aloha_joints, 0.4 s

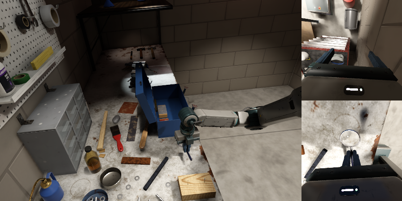R joints 7 40 104 -139 108 91, 478 -457 48, 0 0 -100, -99 -14 0, 7. L joints -25 129 60 135 -86 -23, 527 709 475, 0 0 -100, 0 100 0, 110. Torso joints 871. Camera 644 187 787, -1 -83 -55, -99 7 -8
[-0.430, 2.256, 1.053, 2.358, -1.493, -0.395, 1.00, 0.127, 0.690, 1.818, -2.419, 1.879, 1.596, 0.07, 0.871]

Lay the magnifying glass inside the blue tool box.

[-0.430, 2.257, 1.053, 2.358, -1.493, -0.394, 1.00, 0.185, 0.909, 1.890, -2.230, 1.898, 1.727, 0.00, 0.871]
